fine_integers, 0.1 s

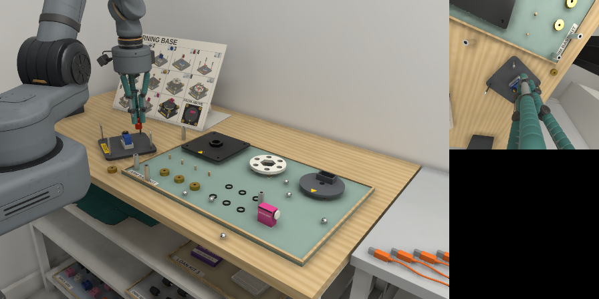R 474 207 914, 0 -2 -100, -41 -91 2, 10. Camera -171 -648 1319, 69 58 -43, 64 -77 1
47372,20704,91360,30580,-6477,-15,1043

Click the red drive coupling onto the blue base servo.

47418,25312,90960,30671,-6452,28,0
